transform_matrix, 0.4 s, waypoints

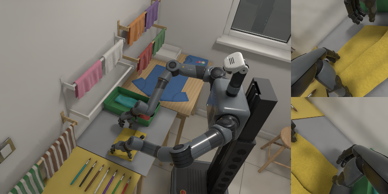R 638 -25 50, -7 1 -100, 98 -16 -7, 35, tips 16 21 123, 26 73 124, 6 73 124, -15 73 121. L 625 174 21, -4 2 -100, -90 43 5, 96, tips 17 12 122, 29 -107 123, 6 -107 124, -18 -104 121. Base. Camera 465 1039 1346, 4 -73 -68, -99 -12 7
right matrix: 0.157 0.985 -0.073 0.638 0.988 -0.157 0.009 -0.025 -0.003 -0.074 -0.997 0.050; gripper: 0.035; thumb: 0.016 0.021 0.123; index: 0.026 0.073 0.124; middle: 0.006 0.073 0.124; ring: -0.015 0.073 0.121
left matrix: -0.427 -0.903 -0.041 0.625 -0.904 0.427 0.020 0.174 -0.001 0.046 -0.999 0.021; gripper: 0.096; thumb: 0.017 0.012 0.122; index: 0.029 -0.107 0.123; middle: 0.006 -0.107 0.124; ring: -0.018 -0.104 0.121
base: 0.000 0.000 0.000

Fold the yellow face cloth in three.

right matrix: 0.157 0.985 -0.074 0.639 0.988 -0.157 0.009 -0.025 -0.003 -0.074 -0.997 0.049; thumb: 0.017 0.021 0.123; index: 0.025 0.073 0.124
left matrix: -0.426 -0.904 -0.046 0.624 -0.905 0.425 0.019 0.174 0.003 0.050 -0.999 0.019; gripper: 0.086; thumb: 0.017 0.005 0.124; index: 0.028 -0.099 0.126; middle: 0.006 -0.097 0.124; ring: -0.017 -0.094 0.121
